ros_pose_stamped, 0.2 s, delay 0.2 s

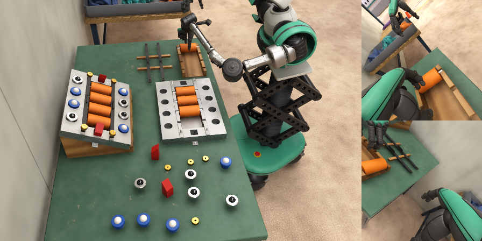R 421 -437 141, 1 0 -100, 97 26 0, 96, tips 15 -12 123, 23 106 124, 6 106 125, -10 40 66, -21 39 59. L 495 -126 92, 0 1 -100, 1 100 1, 52, tips 15 -13 124, 24 -80 125, 6 -80 126, -10 -40 66, -21 -39 60. Base. Camera 737 1445 1061, -9 -71 -70, -99 13 0
right_pose: {position: {x: 0.4214, y: -0.4372, z: 0.1407}, orientation: {x: 0.608, y: 0.794, z: 0.000, w: 0.003}}
right_gripper: {position: 0.0960}
right_thumb: {thumb_x: 0.0151, thumb_y: -0.0123, thumb_z: 0.1230}
right_index: {index_x: 0.0232, index_y: 0.1056, index_z: 0.1243}
right_middle: {middle_x: 0.0061, middle_y: 0.1063, middle_z: 0.1253}
right_ring: {ring_x: -0.0101, ring_y: 0.0401, ring_z: 0.0662}
right_little: {little_x: -0.0214, little_y: 0.0393, little_z: 0.0593}
left_pose: {position: {x: 0.4954, y: -0.1260, z: 0.0918}, orientation: {x: 0.004, y: 1.000, z: 0.003, w: 0.001}}
left_gripper: {position: 0.0519}
left_thumb: {thumb_x: 0.0151, thumb_y: -0.0132, thumb_z: 0.1244}
left_index: {index_x: 0.0241, index_y: -0.0800, index_z: 0.1252}
left_middle: {middle_x: 0.0064, middle_y: -0.0801, middle_z: 0.1255}
left_ring: {ring_x: -0.0099, ring_y: -0.0400, ring_z: 0.0660}
left_little: {little_x: -0.0215, little_y: -0.0387, little_z: 0.0597}
base: {forward: 0.0000, left: 0.0000, turn_left: 0.000}

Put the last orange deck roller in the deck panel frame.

right_pose: {position: {x: 0.4214, y: -0.4373, z: 0.1406}, orientation: {x: 0.608, y: 0.794, z: 0.001, w: 0.003}}
right_thumb: {thumb_x: 0.0149, thumb_y: -0.0120, thumb_z: 0.1231}
right_index: {index_x: 0.0226, index_y: 0.1056, index_z: 0.1243}
right_middle: {middle_x: 0.0054, middle_y: 0.1063, middle_z: 0.1253}
right_ring: {ring_x: -0.0101, ring_y: 0.0403, ring_z: 0.0662}
right_little: {little_x: -0.0212, little_y: 0.0393, little_z: 0.0593}
left_pose: {position: {x: 0.4852, y: -0.1970, z: 0.0915}, orientation: {x: 0.003, y: 1.000, z: -0.001, w: 0.002}}
left_gripper: {position: 0.0522}
left_thumb: {thumb_x: 0.0151, thumb_y: -0.0125, thumb_z: 0.1244}
left_index: {index_x: 0.0241, index_y: -0.0802, index_z: 0.1252}
left_ring: {ring_x: -0.0099, ring_y: -0.0399, ring_z: 0.0659}
left_little: {little_x: -0.0212, little_y: -0.0386, little_z: 0.0597}
